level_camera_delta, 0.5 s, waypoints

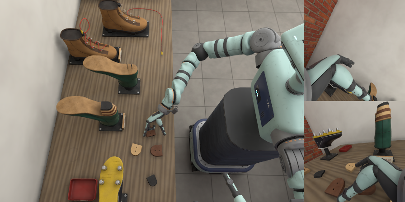R 13 994 251, 5 55 -83, -100 1 -6, 60, tips 13 -11 103, 13 88 104, 5 37 62. L 144 543 1, -62 18 76, 77 -2 64, 81, tips 13 10 103, 18 -89 104, 3 -89 105. Camera 1052, 0 92 39, 100 0 0

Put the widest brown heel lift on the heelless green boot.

R506509491504498501500t500500500i500501500m500500501 L500500501500500500500
